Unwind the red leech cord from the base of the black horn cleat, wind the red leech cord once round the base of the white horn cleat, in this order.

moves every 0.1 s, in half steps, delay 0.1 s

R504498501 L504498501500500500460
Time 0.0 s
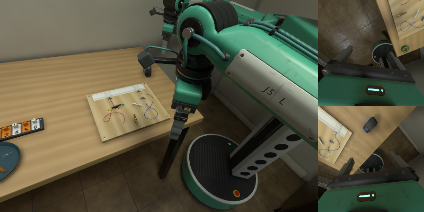C546 R520595452500600499520501598110e586551518 L519573317499600500520500598110e586533252

L497506509500506500460
L486518521500514500460
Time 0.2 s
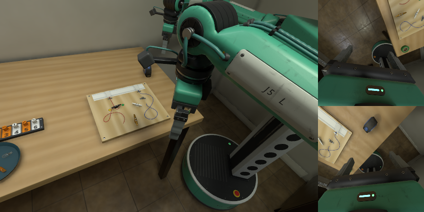C546 R520595452500600500520500598110e586551518 L519573317499600501521500598089e585533252

L474534535500522500460
R501500503 L467546545500528500460
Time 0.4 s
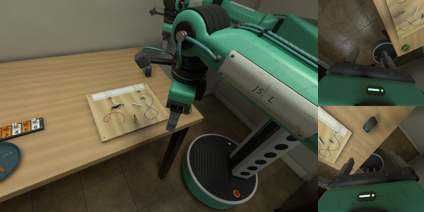C546 R520595452500600500520500598110e586551518 L516577320500600501529500596050e582533255

L462552552500534500476
L460554553499536502500
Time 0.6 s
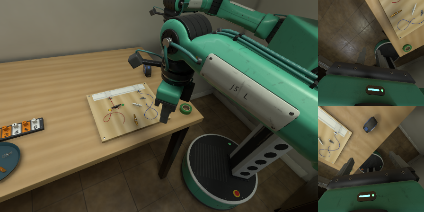C546 R520595452500600500520500598110e586551518 L511583326500600500541500591026e577533259

L461554554499536502500e446502549
L462554552500534500500e448502551
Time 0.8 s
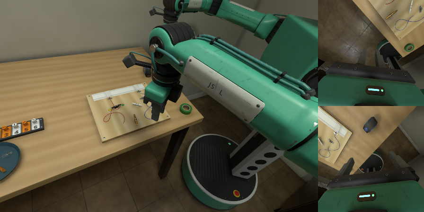C546 R520595452500600500520500598110e586551518 L507589332500600500553500585026e571533264

L460554552500534500500
L460554553501536503500
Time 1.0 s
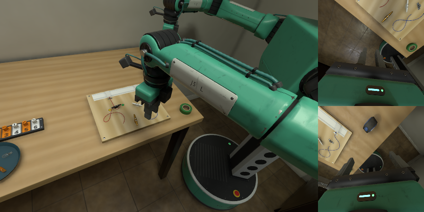C546 R520595452500600500520500598110e586551518 L502595337501600500563500578026e566534269

L460554553501536503500
L460554552500534500500
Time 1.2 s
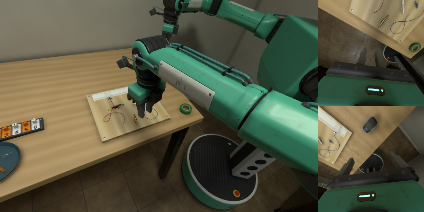C546 R520595452500600500520500598110e586551518 L498601343500600500573500568026e561537274

L460554552500534500500
L460554553501536503500e457524561
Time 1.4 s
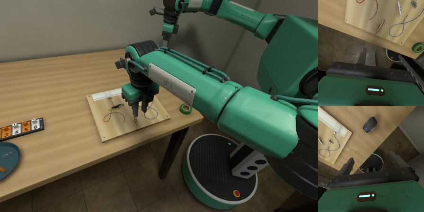C546 R520595452500600500520500598110e586551518 L493608348501600500581499558026e556539281

L460554552501536503500e457526565
L460554552499536502500e458532570
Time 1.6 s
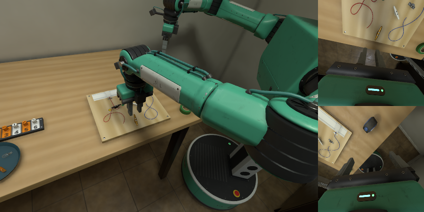C546 R520595452500600500520500598110e586551518 L488614354500600500588500547026e552542287

L463558548500534500500e463538567
R502498501 L467560545500534500500e468540565
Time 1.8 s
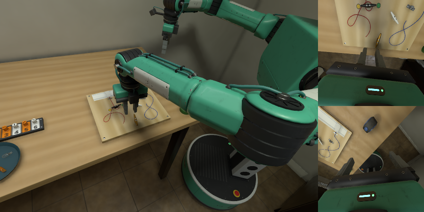C546 R520595453500600500520500598110e586551518 L484620360501600500594499535026e548545294

L474554535501530503500e475540553
L482542526501522503500e484530539
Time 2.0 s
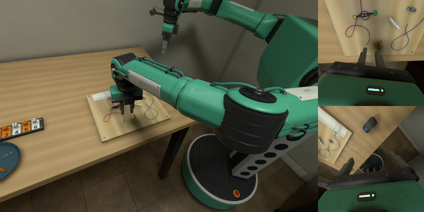C546 R520595453500600500520501598110e586551518 L481627364501600500597499523026e546549300

L491524512499512502500
L497508503
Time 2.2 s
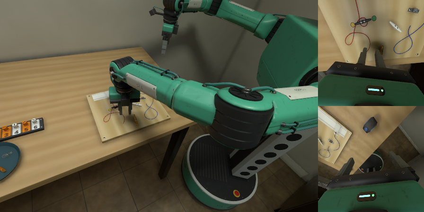C546 R520595453500600500520501598110e586551518 L480630365500600500598500518026e545551302

hold
L503498499502500501500
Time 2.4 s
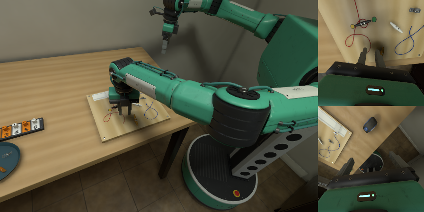C546 R520595453500600500520501598110e586551518 L479630365500600499598500518026e544551302

hold
L502498501500500500500
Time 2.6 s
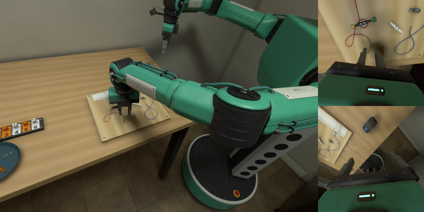C546 R520595453500600500520501598110e586551518 L479630365500600500598500518026e545551302

hold
L504500501
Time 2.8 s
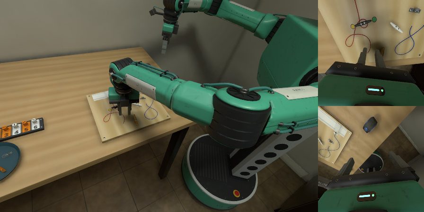C546 R520595453500600500520501598110e586551518 L479630366500600500598500518026e544551302

L503512499
L501522496
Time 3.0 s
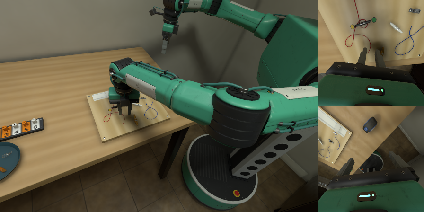C546 R520595453500600500520501598110e586551518 L479631366500600500598500518026e544552302

L499530497
L499530497
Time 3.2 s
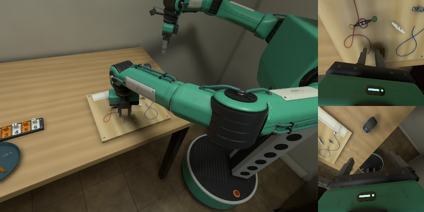C546 R520595453500600500520501598110e586551518 L479635365500600500598500518026e544554303

L503524499
L504516499
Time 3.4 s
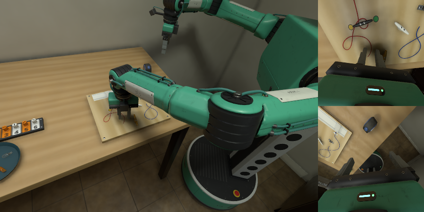C546 R520595453500600500520501598110e586551518 L479638365500600500598500518026e544556303

L502506501
hold
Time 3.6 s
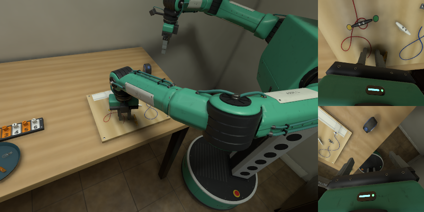C546 R520595452500600500520501598110e586551518 L479638365500600500598500518025e544556303

hold
L502500501500500500475
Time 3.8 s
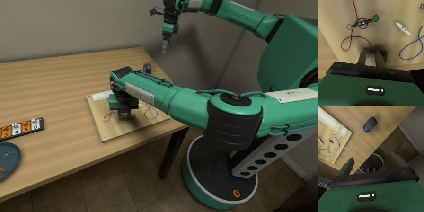C546 R520595453500600500520501598110e586551518 L479638365500600500598500518025e544556303

hold
hold
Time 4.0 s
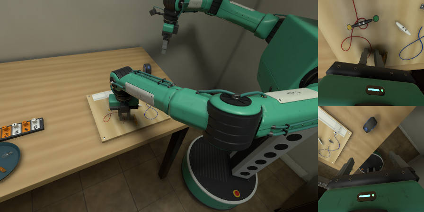C546 R520595453500600500520501598110e586551518 L479639365500600500598500518001e544556303

hold
hold
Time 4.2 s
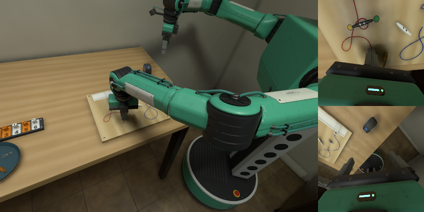C546 R520595453500600500520501598110e586551518 L479639365500600500598500518000e544556303

hold
L503480499
L501458498e498480506
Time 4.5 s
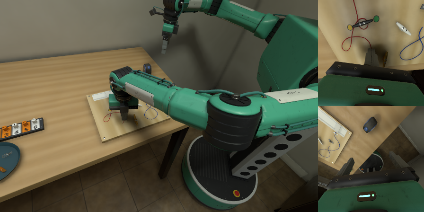C546 R520595453500600500520501598110e586551518 L479638365500600500598500518000e544556303

L491434495e501470503
L486426491e501470504
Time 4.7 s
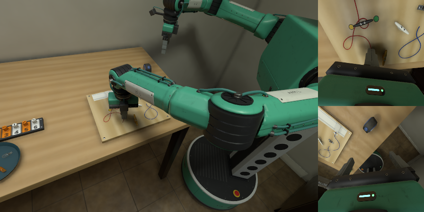C546 R520595453500600500520501598110e586551518 L478633365500600500598500518000e544552302

L483436488
L484456490
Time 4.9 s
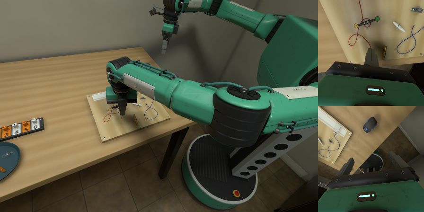C546 R520595453500600500520501598110e586551518 L476625364500600500598500518000e545549302

L491478495
hold
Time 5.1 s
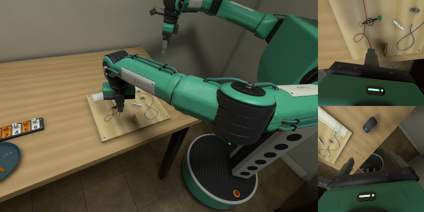C546 R520595453500600500520501598110e586551518 L475622363500600500598500518000e545548303

hold
hold
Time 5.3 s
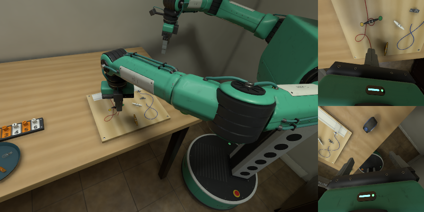C546 R520595452500600500520501598110e586551518 L474621363500600500598500518000e545548303

hold
hold
L504496499
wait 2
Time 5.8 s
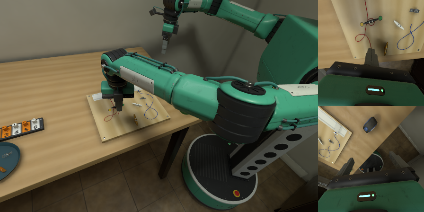C546 R520595453500600500520501598110e586551518 L475621362500600500598500518000e545548302

hold
L488478491501500503500
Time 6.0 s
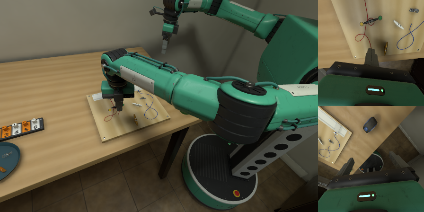C546 R520595453500600500520501598110e586551518 L475621362500600500598500518000e545548302

L473456482502500507500
L457436472503500516500
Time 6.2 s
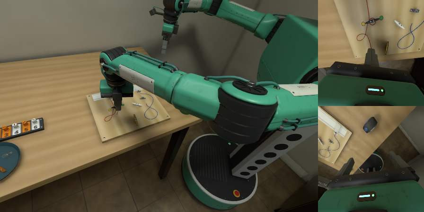C546 R520595453500600500520501598110e586551518 L471617361498600501598502518000e545547302

L448430468503500522500e504474495
L441426464503500527500e508472490
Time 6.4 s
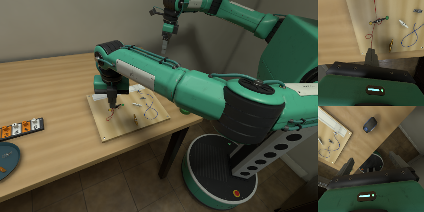C546 R520595452500600500520501598110e586551518 L466609357490599502598510518000e546544300

L438432467506500532500e507478488
L428450482507500532500
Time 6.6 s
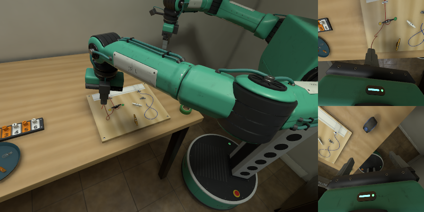C546 R520595453500600500520501598110e586551518 L459602353479598504596520518000e547541298

L419472507506500532500
L416492538505500527500
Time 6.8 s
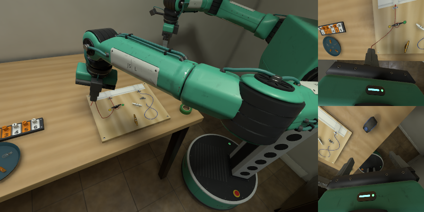C546 R520595452500600500520500598110e586551518 L450598353468594506593531519000e546541300

L424506564505500521500
L438508584505500517500
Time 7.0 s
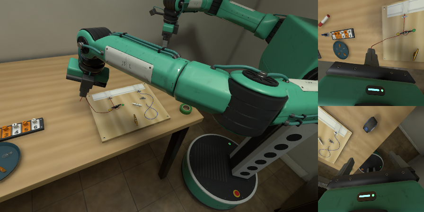C546 R520595452500600500520500598110e586551518 L441599360461592508591537520000e544544308

L455504594502500511500e474522614
L480494603502502507500e482510610
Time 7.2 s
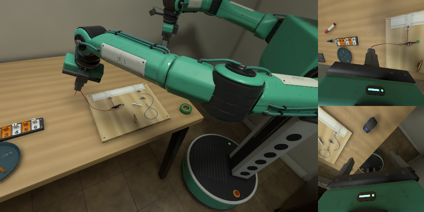C546 R520595452500600500520500598110e586551518 L435600369457590509589540520000e541546318

L502484607503502503500e488504598
L524476604e498496571
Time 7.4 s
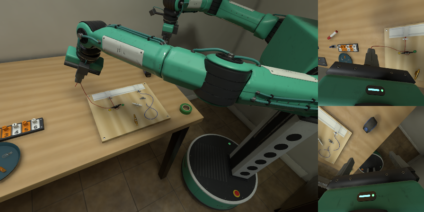C546 R520595453500600500520501598110e586551518 L435598381457589511589541520000e540546328

L542474596e499488549
L561474586501500496500e502482529
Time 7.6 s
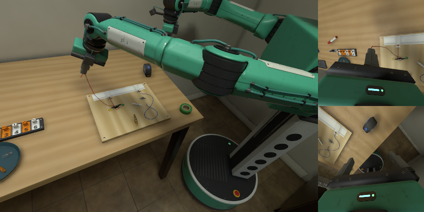C546 R520595453500600499520501598110e586551518 L439596391456589511589541520000e540544332

L575474574500500494500e503476514
L588474557500500489500e506468500
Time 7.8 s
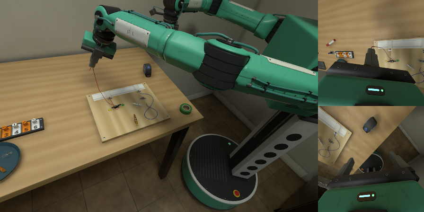C546 R520595453500600499520501598110e586551518 L447593400458590511590539520000e541540332

L595476538499500485500
L601478521497500480500
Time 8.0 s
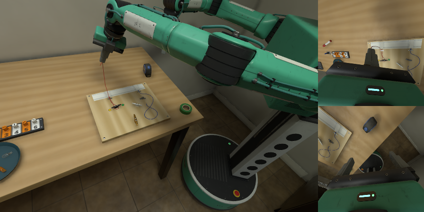C546 R520595453500600499520501598110e586551518 L457591404463592510592535520000e542536330

L602482505494500475500
L601484490492500469500e506482483
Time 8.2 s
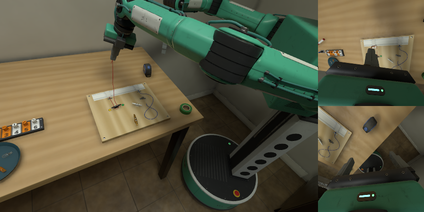C546 R520595453500600499520501598110e586551518 L467589405471595508594527519000e542534327

L602488477493500468500e506482477
L598492463492500469500
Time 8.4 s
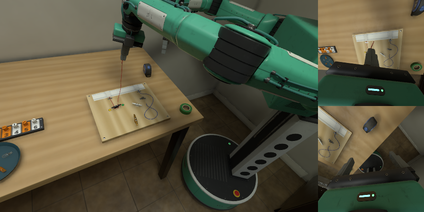C546 R520595453500600499520501598110e586551518 L478588403482598505597517519000e543531324

L592494450492502474500
L583494434495500479500
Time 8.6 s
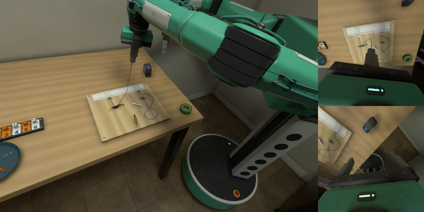C546 R520595453500600499520501598110e586551518 L488587398490600503598509518000e544530318

L570494419495500483500e516498427
L547492404496500488500e522496421
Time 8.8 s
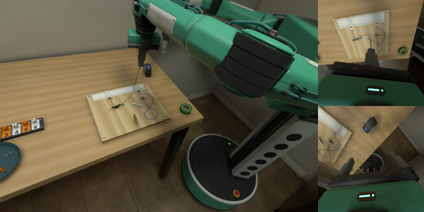C546 R520595453500600499520501598110e586551518 L495587390496600501598504518000e546529310

L525490396499500491500e527498418
L496486394499500496500e525504430
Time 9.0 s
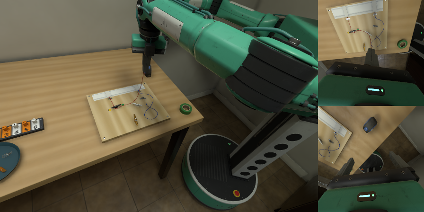C546 R520595453500600499520501598110e586551518 L498586379499600500598501518000e549528300

L470482396e520510445
L447482411499500502500e511508470
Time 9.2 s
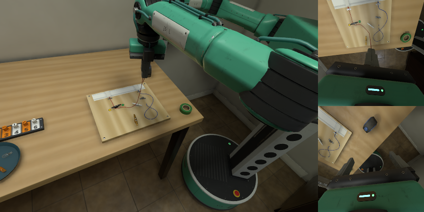C546 R520595452500600500520501598110e586551518 L495584368499600500598501518000e552529294

L432482424501500504500e504504489
L420482439501500509500
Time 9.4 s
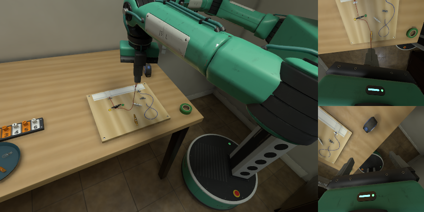C546 R520595452500600500520500598110e586551518 L487582360498600501598502518000e553529291

L411480453501500515500
L406480472503500522500
